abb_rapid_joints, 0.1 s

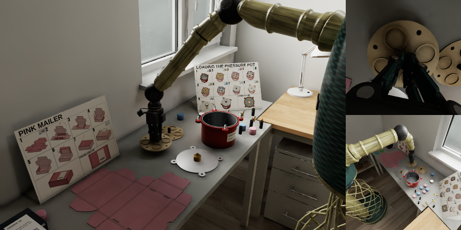R joints 101 21 25 75 -51 -39 28, 854 -282 72, 0 -1 -100, -1 -100 1, 11. Torso joints 836. Base. Camera 236 839 810, 38 -81 -44, -91 -42 0
MoveAbsJ [100.9,21.5,25.0,74.5,-50.8,-38.7,27.8], vmax, fine, tool0;
g_MoveTo 11.0;
Set_torso [836.3];
Set_base [0.0,0.0,0.0];

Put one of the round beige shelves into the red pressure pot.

MoveAbsJ [105.6,22.9,25.3,77.9,-51.1,-41.5,28.4], vmax, fine, tool0;
g_MoveTo 7.0;
